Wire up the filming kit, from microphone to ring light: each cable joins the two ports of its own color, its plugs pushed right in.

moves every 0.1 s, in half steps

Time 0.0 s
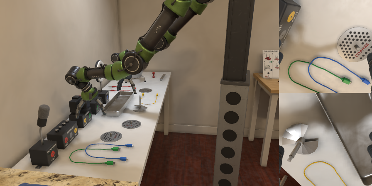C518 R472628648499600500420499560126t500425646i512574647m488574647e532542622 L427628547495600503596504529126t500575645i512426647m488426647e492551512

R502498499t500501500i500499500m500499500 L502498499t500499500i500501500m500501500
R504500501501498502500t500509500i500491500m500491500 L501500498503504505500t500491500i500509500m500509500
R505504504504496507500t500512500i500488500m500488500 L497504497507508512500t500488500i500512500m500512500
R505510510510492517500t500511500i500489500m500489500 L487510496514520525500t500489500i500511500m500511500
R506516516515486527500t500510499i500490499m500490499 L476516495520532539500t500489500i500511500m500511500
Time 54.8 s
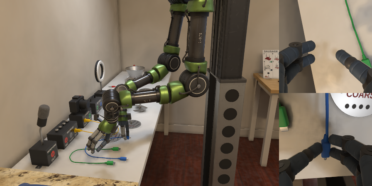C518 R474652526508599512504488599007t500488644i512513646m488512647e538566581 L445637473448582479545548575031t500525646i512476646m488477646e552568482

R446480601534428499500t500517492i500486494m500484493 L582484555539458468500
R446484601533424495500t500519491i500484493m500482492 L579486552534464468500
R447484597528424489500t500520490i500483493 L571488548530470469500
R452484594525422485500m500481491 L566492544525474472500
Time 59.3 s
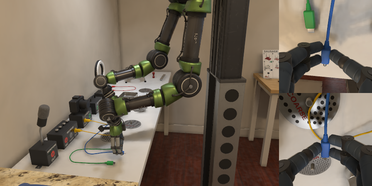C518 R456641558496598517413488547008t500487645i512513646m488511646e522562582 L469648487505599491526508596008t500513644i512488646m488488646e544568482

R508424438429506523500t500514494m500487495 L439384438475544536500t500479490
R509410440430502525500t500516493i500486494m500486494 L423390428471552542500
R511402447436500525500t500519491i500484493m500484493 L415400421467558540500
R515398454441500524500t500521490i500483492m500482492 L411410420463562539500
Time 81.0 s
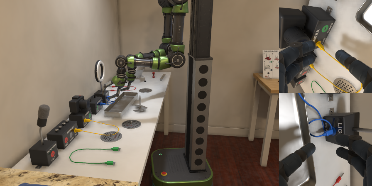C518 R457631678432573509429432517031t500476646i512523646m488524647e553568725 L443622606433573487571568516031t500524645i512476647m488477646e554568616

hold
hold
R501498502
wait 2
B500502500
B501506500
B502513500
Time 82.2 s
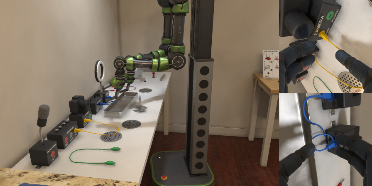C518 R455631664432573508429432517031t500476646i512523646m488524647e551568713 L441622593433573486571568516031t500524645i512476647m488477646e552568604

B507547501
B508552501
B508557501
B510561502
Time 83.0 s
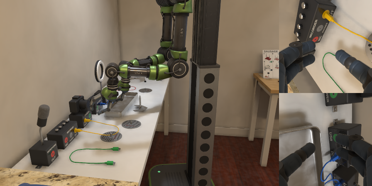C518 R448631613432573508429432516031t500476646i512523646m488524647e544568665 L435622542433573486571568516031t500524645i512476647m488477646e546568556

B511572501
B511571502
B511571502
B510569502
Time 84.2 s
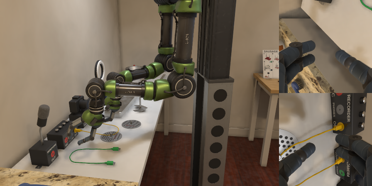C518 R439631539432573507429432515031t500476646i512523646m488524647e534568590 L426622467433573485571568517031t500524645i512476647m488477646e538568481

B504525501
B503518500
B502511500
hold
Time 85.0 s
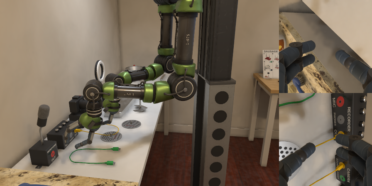C518 R438631533432573507429432515031t500476646i512523646m488524647e533568582 L426622461433573485571568517031t500524645i512476647m488477646e537568472

hold
R503496497496508501500
R503494497491520502500 L501500502502498501500
R507492496481540501500 L502500507
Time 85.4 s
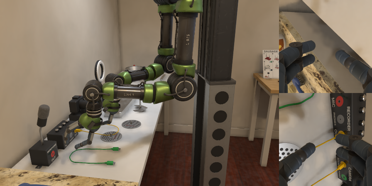C518 R438631532432573508429432519031t500476646i512523646m488524647e533568582 L425622460433573485571568518031t500524645i512476647m488477646e537568472

R510490493473556500500 L501500511504496501500
R516490488467568499500 L501502511506496502500
R522492483463574498500 L499502510506494502500
R528494477460574493500 L499504510506494502500
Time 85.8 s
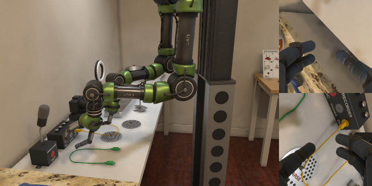C518 R440630530437576520443438554031t500476646i512523646m488524647e533568582 L425622462433573485570568521031t500524645i512476647m488477646e537568472

R533498474459574490500 L499504510506492502500
R538500469458574486500 L500504513508492502500
R541504466459572482500 L500502513508492502500
R545508461459570477500 L502504515508492502500
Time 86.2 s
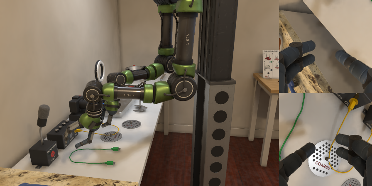C518 R445630526450583524463454581031t500476646i512523646m488524647e533568582 L425623463433573485568568526031t500524645i512476647m488477646e537568472

R548510456457568475500 L502504515508492500500
R550514450458568473500 L501506517510490501500
R551518446458566471500 L501506519510490501500
R550526444459562469500 L500506523512486501500
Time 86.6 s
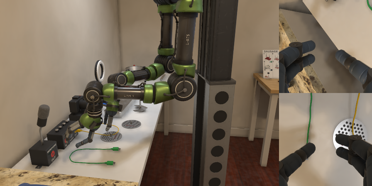C518 R454633518473594518495480598031t500476646i512523646m488524647e533568582 L425624466434573485566567534031t500524645i512476647m488477646e537568472

R547534445463556470500 L501508525515486500500
R536538456471542477500 L501508523515486500500
R525538472481526486500 L502508521513488500500
R513526485 L502504513508492500500
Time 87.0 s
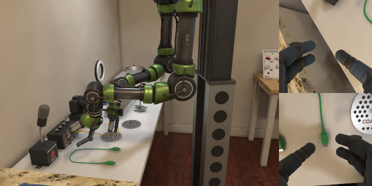C518 R459638511487599508515494599031t500476646i512523646m488524647e533568581 L425625470435574486564564543031t500524645i512476647m488477646e536568472

R507516496
R504506499498502499500 L501498502502498501500
hold
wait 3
L501500502
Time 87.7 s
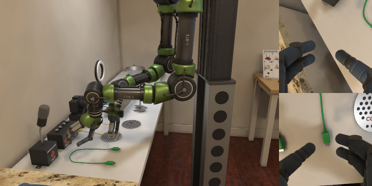C518 R460640511488599507516495599031t500476646i512523646m488524647e533568581 L425626470435575486563564545031t500524645i512476647m488477646e536568472

hold
hold
L501498502
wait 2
R501510502498498491500
R503524505497496482500
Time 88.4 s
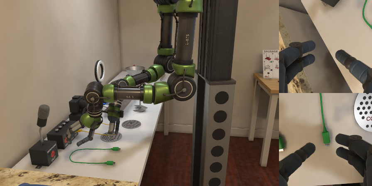C518 R460640511490599507516495599031t500476646i512523646m488524647e533568581 L425626470435574486563564545031t500524645i512476647m488477646e536568472

R503548505494492469500
R503570505492490462500
R501580504494492465500
R501582504494494471500
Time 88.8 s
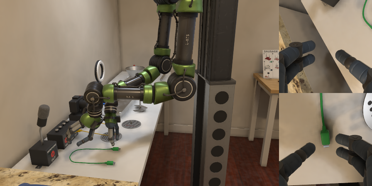C518 R460651511507600504511496599031t500476646i512523646m488524647e526568576 L425626470435575486563564545031t500524645i512476647m488477646e536568472

R501568502
R503552503 L504498501
R503530503
hold
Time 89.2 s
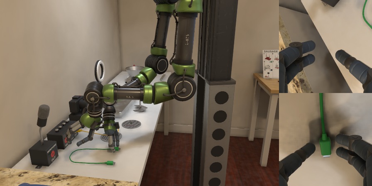C518 R461659511513599502509496599031t500476646i512523646m488524647e520567573 L425626470435574486563564545031t500524645i512476647m488477646e536568472

hold
R502500501500500500500
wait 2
R502502501t500505500i500495500m500495500
hold
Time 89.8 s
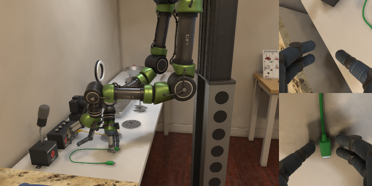C518 R461659511513599502509496599029t500476646i512523646m488523647e520567572 L425626470435575486563564545031t500524645i512476647m488477646e536568472

R502502501t500505500m500495500
R502502501t500505500i500495500m500495500
Rt500505500i500495500m500495500
Rt500505500m500495500
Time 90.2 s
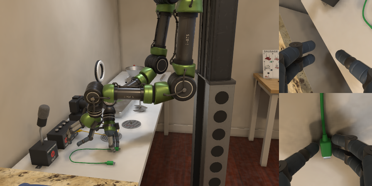C518 R461659511513599502509497600017t500482646i512517646m488517647e520567572 L425626470435574486563564545031t500524645i512476647m488477646e536568472

Rt500505500i500495500m500495500
Rt500501500i500495500m500498500
R501496502t500508497i500494498m500494498 L506500502502496499500
R501490504t500517492i500488495m500488495 L510500501507488498500
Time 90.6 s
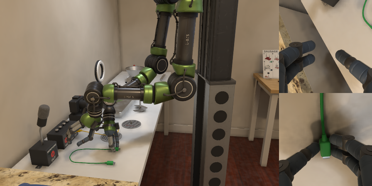C518 R460659511513599502509497600014t500484646i512514647m488515647e520567572 L425626470435575486563563545031t500524645i512476647m488477646e536568472

R501480504502498501500t500524488i500483492m500482492 L522502502513476491500
R500468508502496501500t500520490i500485493m500485493 L532504505520466487500
R497462516504490501500t500515494i500487495m500487495 L546508507526454481500
R493462523508486500500 L557512512532446476500
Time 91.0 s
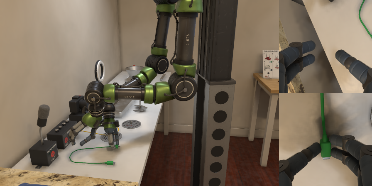C518 R460656512512599503508496600011t500486644i512514647m488514646e521567573 L429627471442579483558555560031t500524645i512476647m488477646e538568472

R488466534510478501500 L564512517536442471500
R485470544515472500500 L567514522537442467500
R479476556516464501500 L570514525535442465500
R474480567519456499500 L571516529534444462500
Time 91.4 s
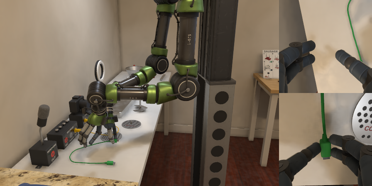C518 R458651518511599511495489599011t500486645i512514647m488514646e520567574 L439629473460590484543534584031t500524645i512476647m488477646e540568472

R469484578520446495500 L572518532532448461500
R466488588521438492500 L568520532530452461500
R467492592518432487500t500516493i500486494m500486494 L559524532527460466500
R469494593513428483500t500518491i500484493m500485493 L550526527522466469500
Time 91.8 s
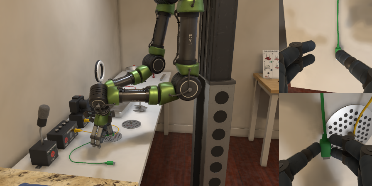C518 R453649531508597524465480591011t500486645i512514647m488514646e515566572 L450632478483598492523512596031t500524645i512476647m488477646e541568473

R474494590509430478500t500521490i500483492m500483492 L537530521517474478500
R478492581503434474500i500482492m500482492 L528534517511482482500
R485492564501446475500 L518532511507488490500
R493494546499462481500 L510528507
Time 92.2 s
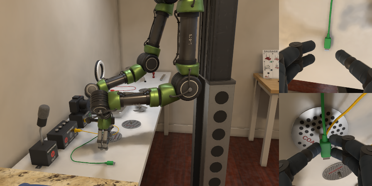C518 R449648544510595530433484573011t500486644i512514646m488514646e507564571 L455637481494600498513503599031t500524645i512476647m488477646e541568473

R498496527499478489500
Rt500516493i500486494m500486494 L504508501
R503498505501496498500t500514494i500487495m500487495
hold
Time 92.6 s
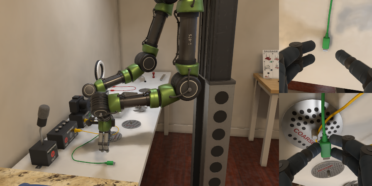C518 R448648547512594531426488566011t500486645i512514646m488514646e505563571 L455640482495600499511502599031t500524645i512476647m488477646e541568473

hold
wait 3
R499500502
hold
hold
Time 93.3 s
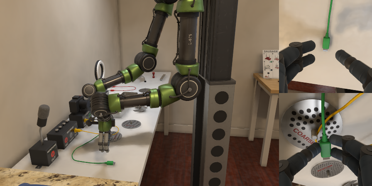C518 R448648548512594531426487566011t500486645i512514646m488514646e504563571 L455640482495600499511502599031t500524645i512476647m488477646e541568473

hold
hold
L504510501500500492500
L506524502499500483500
L508548502496500472500
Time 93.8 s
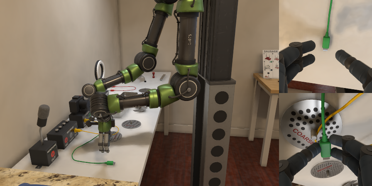C518 R448648548512594531426487566011t500486645i512514646m488514646e504563571 L456641482498600499511502599031t500524645i512476647m488477646e539568472

R502498501 L507568504493502467500
L505582504493502469500
L505582504495500476500
L504568501496500484500
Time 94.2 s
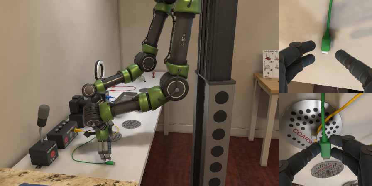C518 R448648548512594531426487566011t500486645i512514646m488514646e504563571 L456652482515599495512503599031t500524645i512476647m488477646e528568472

L506550502
L504530501
hold
hold
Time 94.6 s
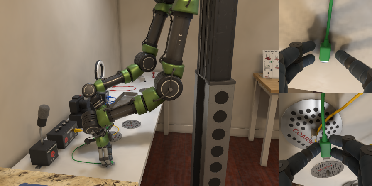C518 R448648548512594531426487566011t500486645i512514646m488514646e504563571 L457659482518598495512503599031t500524645i512476647m488477646e523567472

hold
hold
L500502500t500496500i500505500m500504500
Rt500513495i500487494m500488495 L500504500i500506500
Lt500495500m500505500
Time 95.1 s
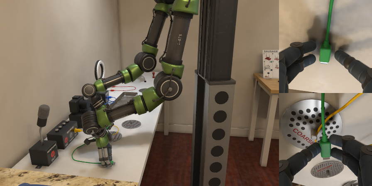C518 R448648548512594531426487566011t500485645i512514646m488514646e504563571 L457659482518598494512503599026t500522645i512478647m488479646e523567472

Lt500495500i500506500m500505500
Ri500488495 Lt500496500i500506500m500505500
Rt500513495 Lt500495500m500505500
Lt500495500i500506499m500505500
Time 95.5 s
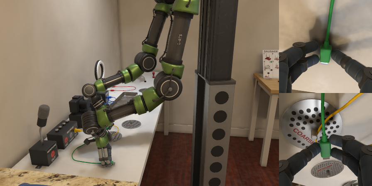C518 R448648548512594531426487566011t500485645i512514646m488514646e504563571 L457659482518598494512504599017t500517645i512481647m488484647e523567472

L503502503t500495500i500506499m500505500
R499498502499496504500 L504492501t500501500i500506500m500499500
R497494503497492510500 L504476501500502500500t500499499i500501499m500502499
R494488507492484521500 L502446494497508503500t500491496i500506498m500508497
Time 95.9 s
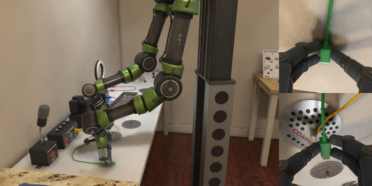C518 R448648548510595531425487565011t500485645i512514646m488514646e505563571 L457658482518598494512503599015t500516646i512484647m488484647e523567472

R491478508489476530500 L500420487493516508500t500482492i500510495m500513495
R490464512486468540500 L495404474485530516500t500479490i500515494m500516493
R492452512487464546500 L494404463477544522500m500516493
R494444513487464544500 L486414454471556527500m500517493
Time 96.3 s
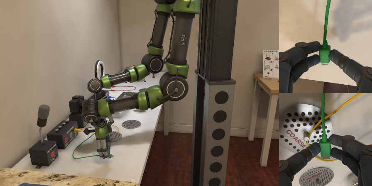C518 R446644549489596525420477555011t500485645i512514646m488514646e516566576 L456646479510599487524511596011t500513644i512484646m488485646e530568472

R498440514490466541500 L483428451467562528500t500482492
R500438513493470538500 L476444453467566528500
R503438511494474534500 L473454457465568525500
R505438510497476530500 L472460461467572521500
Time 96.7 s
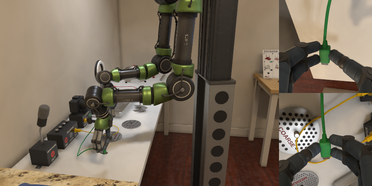C518 R445636550468593517418464544011t500485645i512514646m488514646e529568581 L452637472491596472548529583011t500513644i512484646m488486646e535568472

R508438509498478529500 L473464465466572517500
R510440509499480525500 L472466469464574515500
R510442509499480525500 L472470473464574510500
R510442509500482523500 L475474478465576506500
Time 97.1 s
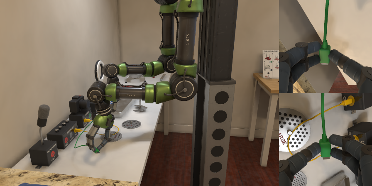C518 R445625552451587510420451534011t500485645i512514646m488514646e538568584 L447631465467587463573549548011t500513644i512484646m488486646e539568472

R512444510498482520500 L476476483464574502500
R512446510499484518500 L479478487466574496500
R512448508499486516500 L482482491466570494500
R510458507500490515500 L488486492473556492500
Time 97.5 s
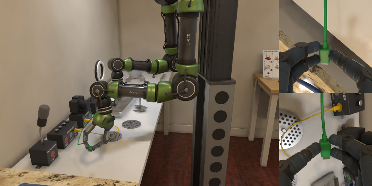C518 R446617553442581505422443527011t500485645i512514646m488514646e545568587 L443627463452580464584554507011t500513644i512484646m488486646e540568472

R509470505501492511500 L493492496479542494500
R505482504 L497494497487524496500
hold
hold
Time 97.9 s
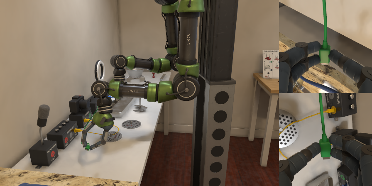C518 R447613554438579503424439524011t500485645i512514646m488514646e548567588 L441626462448578466585551487011t500513644i512484646m488486646e541568472

hold
hold
B500499500
B500493496
B501482490
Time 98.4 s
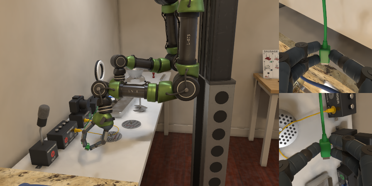C518 R447613554438578503424439524011t500485645i512514646m488514646e548567589 L441626463448578466585551486011t500513644i512484646m488486646e541568473

B501469482
B501457475
Lt500483492i500516493 B500447469
R504500509 B500440466
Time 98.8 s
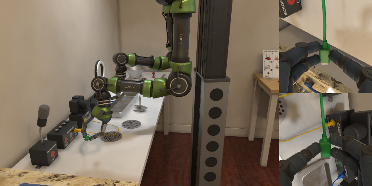C518 R448613577439579507426439529011t500485645i512514646m488514646e552567605 L436626487446578469584551481011t500513644i512484646m488486646e536568490

B500436464
B501435463
B500437463
B500443466
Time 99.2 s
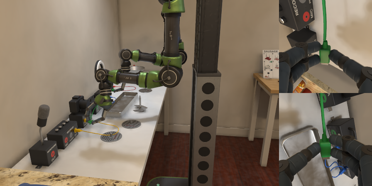C518 R454613615439578513429439537011t500485645i512514646m488514646e559567632 L432626527443578475581551472011t500513644i512485646m488486646e532568519

Rt500512496m500489496 B500451471
B501461477
B501472484
B501485491
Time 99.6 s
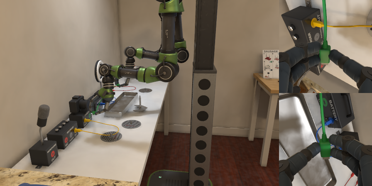C518 R460613640440578517432439542012t500485645i512514646m488513646e566567648 L432626553441578479579551466011t500513644i512485646m488486646e531568537

hold
hold
hold
hold
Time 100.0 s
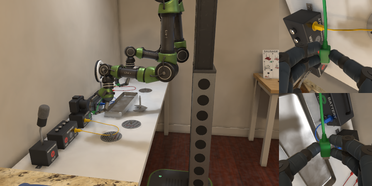C518 R460613640441578518432439542012t500485645i512514646m488513646e566567649 L432626553441578479579551466011t500513644i512485646m488486646e530568539

hold
hold
hold
hold
